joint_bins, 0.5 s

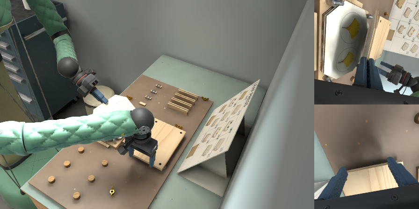R joints 51 12 -64 66 49 -88 136, 871 18 82, 0 -1 -100, -100 -1 0, 80. L joints -8 23 -30 126 -22 -65 134, 598 146 142, 82 4 -57, 57 0 82, 3. Torso joints 934. Base. Camera 1178 -439 888, -35 64 -69, 86 51 3

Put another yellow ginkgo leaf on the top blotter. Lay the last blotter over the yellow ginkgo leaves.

128 128 128 128 128 128 128 186 128 118 127 125 107 114 129 0 128 128 128 128
